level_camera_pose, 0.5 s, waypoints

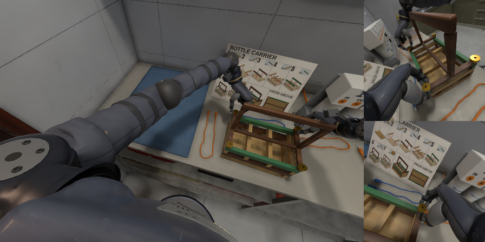R 502 508 316, -25 96 11, 40 0 92, 19, tips 13 29 124, 24 63 126, 6 62 125, -10 42 56, -22 42 51. L 253 507 410, -12 96 -25, -90 -1 43, 19, tips 15 -29 124, 24 -64 125, 6 -63 125, -10 -41 57, -22 -41 52. Base. Head 25 55. Camera 643, 0 82 57, 100 0 0
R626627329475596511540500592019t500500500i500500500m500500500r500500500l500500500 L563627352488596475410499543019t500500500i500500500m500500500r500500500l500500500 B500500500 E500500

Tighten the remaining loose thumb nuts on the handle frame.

R626627329473596498492500600031t500495500i500506500m500506500r500498502l500499503 L563627353499596472400499499028t500504500i500496500m500495500r500500501l501501501 E501499
